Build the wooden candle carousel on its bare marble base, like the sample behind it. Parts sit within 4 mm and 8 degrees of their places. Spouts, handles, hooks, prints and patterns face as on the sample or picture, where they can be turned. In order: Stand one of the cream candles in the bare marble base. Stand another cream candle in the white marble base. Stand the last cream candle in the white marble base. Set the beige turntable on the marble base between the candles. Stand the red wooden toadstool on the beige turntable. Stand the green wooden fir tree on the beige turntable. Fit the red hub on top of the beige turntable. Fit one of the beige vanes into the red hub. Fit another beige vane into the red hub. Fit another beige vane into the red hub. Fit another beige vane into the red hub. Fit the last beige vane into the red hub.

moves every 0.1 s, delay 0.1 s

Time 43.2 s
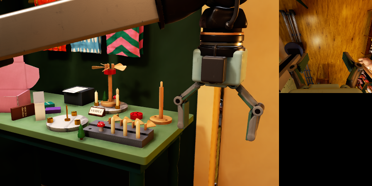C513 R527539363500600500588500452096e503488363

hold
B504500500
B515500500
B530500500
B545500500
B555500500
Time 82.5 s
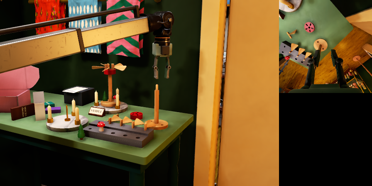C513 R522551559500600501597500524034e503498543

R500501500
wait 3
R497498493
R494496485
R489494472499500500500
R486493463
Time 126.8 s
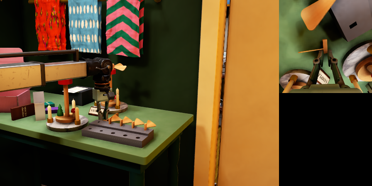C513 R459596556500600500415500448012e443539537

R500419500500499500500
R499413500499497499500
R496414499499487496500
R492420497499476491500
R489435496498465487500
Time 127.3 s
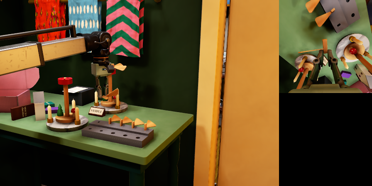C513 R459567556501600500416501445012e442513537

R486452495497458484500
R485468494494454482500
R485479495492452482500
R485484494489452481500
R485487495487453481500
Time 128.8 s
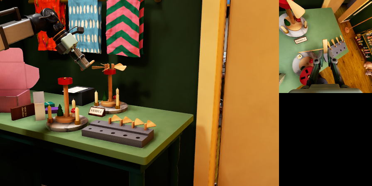C513 R442538550564577503558454433012e394500527

R484487495465467479500
R484487495464468479500
R484487495462470479500
R484486494461472479500
R484486494459474479500
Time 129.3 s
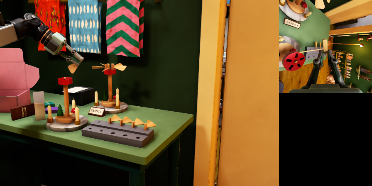C513 R436533548581559504559420491012e380505523

R484486495458476479500
R484486495457479479500
R483487495457481479500
R483486494456483479500
R483486494455485479500
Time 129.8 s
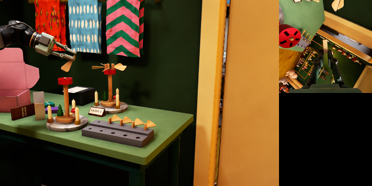C513 R430528546592538505530420552012e369511520

R484488494454487479500
R484491495453490479500
R483500495453492479500
R484511495454494479500
R486530496462496483500
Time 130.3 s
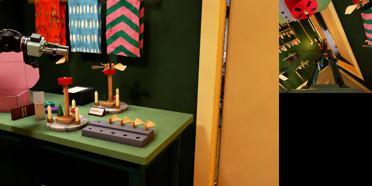C513 R423523544599515505501462593012e360519517

R490544497472498487500
R494545498483499493500
R497536499
R499521499497500499500
hold
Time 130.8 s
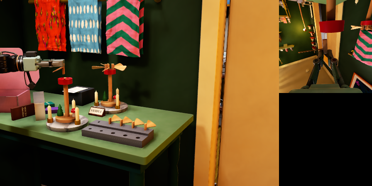C513 R419537543600500506494500600012e356537515

hold
R500501500
hold
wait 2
R501500500500492500500
R502500499500484501500
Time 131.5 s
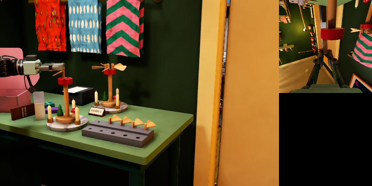C513 R419539543600500506494500600012e356539515

R503500497501477501500
R502500497501475501500
R501500498501481500500
hold
R500500500500495500500
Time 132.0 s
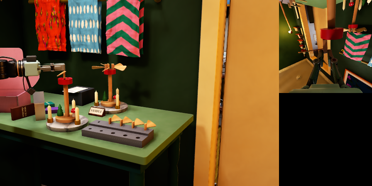C513 R420539542595500531469499595012e358538501

hold
hold
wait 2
R500501499
R500502499
R501503499
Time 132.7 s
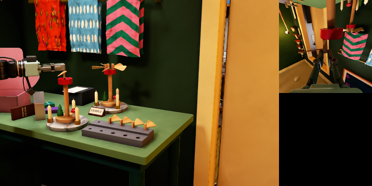C513 R420539542594500534466499594012e359538499

R501505500
R501506500
R500507500501500500500
R500507499502500500500
R500507499503500501500
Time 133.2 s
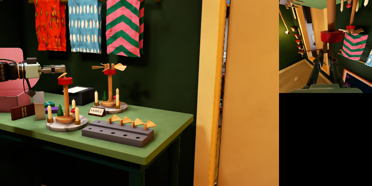C513 R420541542594500534466499594012e359540499

R500508499503500501500
R500508499503500501500
R500509499503500501500
R501510500503500501500
R501510500
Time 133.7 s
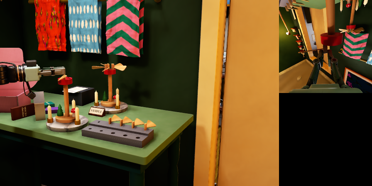C513 R420543541594498534466495594012e359542498

R501510501
R500510501
R500510501
R500510501
hold
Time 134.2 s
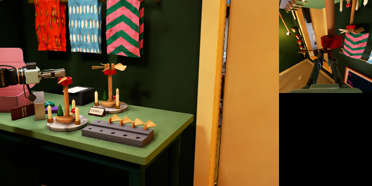C513 R420545541594497534466493594012e359545498

R501508502
R501506502
R501503502
R501501501
R501500502497500503500
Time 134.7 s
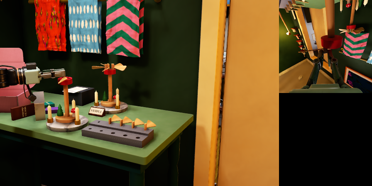C513 R420545541594497534466493594012e359545498

R500499503494501501500
R500500503493502501500
hold
R499500501497501500500
hold
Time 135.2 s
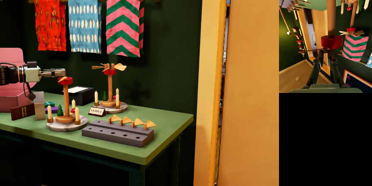C513 R420545542595501532468498595012e359543500

hold
hold
R500500500500500500510
R500500500500500500506
hold
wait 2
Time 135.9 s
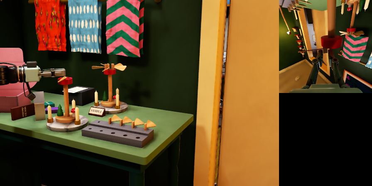C513 R420545542595501532468499595018e359543500

hold
R500490500
R501480500501500501500
R506468499506500508500
R513463497511501516500
R520471495518503524500
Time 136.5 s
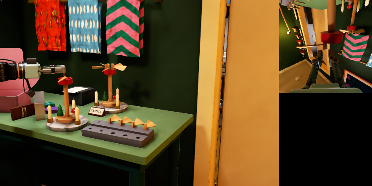C513 R421540542595502532468498595018e359538500

R524484494522505530506
R526500494525507533500
R527510493525509534500
R528517493525512534500
R528520493524514534500
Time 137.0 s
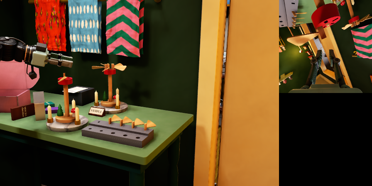C513 R429534539591528530482462591024e368522500

R527520493523517534500
R527521493522519534500
R526521493521521534500
R527521493519522533500
R527521493518524533500
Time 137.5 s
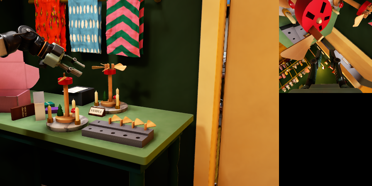C513 R440542536578557525524436573024e383514501

R527520492516526532500
R527520492514528531500
R526520492512530530500
R526520493510532530500
R526520493509533529500
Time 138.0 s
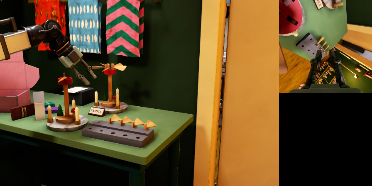C513 R450550533556581517570443542024e404509504

R527520492507534528500
R527520492505534527500
R527522492502535527500
R527526492500536526500
R526536492497536525500
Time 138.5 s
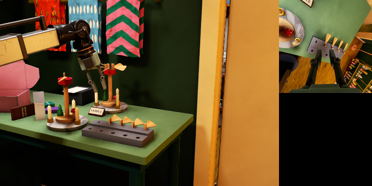C513 R459557531531595508595469503024e428508509

R524544493496535523500
R519548494496528518500
R514547496497519512500
R507538498498510506500
R503527499
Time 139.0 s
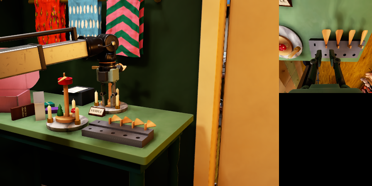C513 R469574528501600498591499459024e450519512

R501516500499502501500
hold
hold
hold
hold
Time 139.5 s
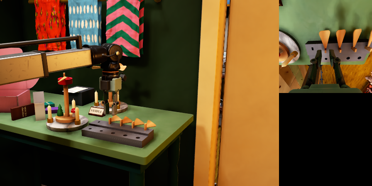C513 R470581527498600497589500455024e452525513

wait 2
R500506500
R500512500501500499500
R500516500
R500515500
R500510500
hold
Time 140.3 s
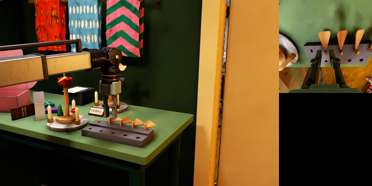C513 R470585527499600497589500455024e452529513

hold
R500501500500500500476
hold
hold
hold
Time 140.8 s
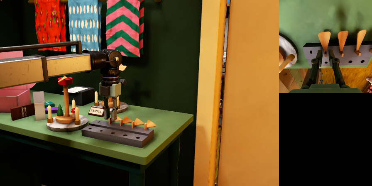C513 R470586528499600498589500455011e452530513

hold
hold
R500492500
R500483500
R500468500
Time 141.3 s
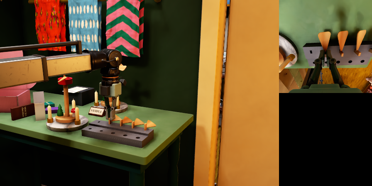C513 R470585528499600497589500455005e452530513

R499455500
R493443503
R485435508
R472434514500501500500
R462438520501501500500
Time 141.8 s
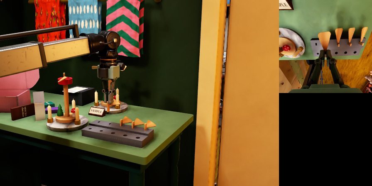C513 R468566529499600498589500455005e450515513

R452446526502502500500
R445452529
R441457531502502500500
R439459532502502500500
R439461532502502500500
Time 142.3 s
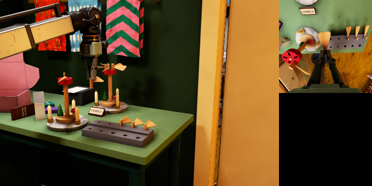C513 R449546539500600499588500453005e435497520

R440465532502502501500
R446475529502502501500
R455488524
R470501516
R483509509
